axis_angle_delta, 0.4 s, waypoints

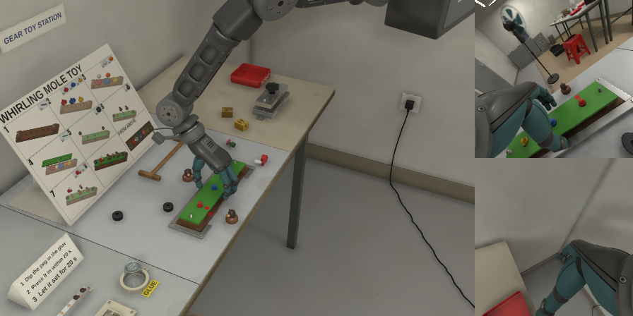R 560 25 200, -1 32 -95, 74 -64 -22, 72, tips 15 -12 123, 16 105 124, 6 44 75, -10 40 66. L 180 684 31, -2 -1 -100, 97 25 -2, 64, tips 15 -7 125, 24 -86 126, 6 -87 126, -10 -41 65. Base. Camera -514 1403 862, 52 -61 -59, -75 -66 1

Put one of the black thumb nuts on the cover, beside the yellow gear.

right position: 0.0 0.0 0.0; gripper: 7.2; thumb: 0.0 0.0 0.0; index: 0.0 0.0 0.0; middle: 0.0 0.0 0.0; ring: 0.0 0.0 0.0
left position: 0.0 -0.3 1.4; gripper: 6.5; thumb: 0.0 0.1 0.0; index: 0.0 -0.1 0.0; middle: 0.0 0.0 0.0; ring: 0.0 0.1 0.1
base: 0.0 0.0 0.0
